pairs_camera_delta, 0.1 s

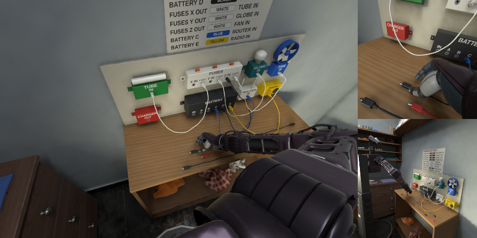R 92 129 745, -48 66 58, -27 -74 61, 12, tips 13 22 105, 13 57 105, 6 36 62, -9 34 55, -18 33 50. Base. Head -37 50. Camera 1499, 0 -64 -77

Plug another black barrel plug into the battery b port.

position x=-10 y=+15 z=+14 rotation rx=+0.0 ry=-0.4 rz=-0.3 grip=-1 thumb thumb_x=+0 thumb_y=-1 thumb_z=+0 index index_x=+0 index_y=+0 index_z=+1 middle middle_x=+0 middle_y=+0 middle_z=+0 ring ring_x=+0 ring_y=+0 ring_z=+0 little little_x=+0 little_y=+0 little_z=-1 | base forward=+0 left=+0 turn_left=+0.0
